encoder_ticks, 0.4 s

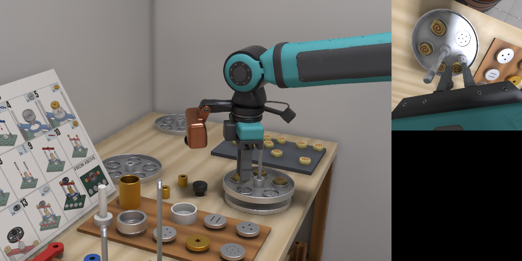R joints 27 -3 106 0 77 -37, 556 -256 76, 0 -1 -100, -17 99 -1, 24. Camera 623 743 536, 3 -94 -35, -100 -4 2
2358,2009,3253,2044,2926,1628,24

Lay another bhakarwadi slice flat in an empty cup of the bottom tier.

2351,2001,3273,2050,2914,1599,24
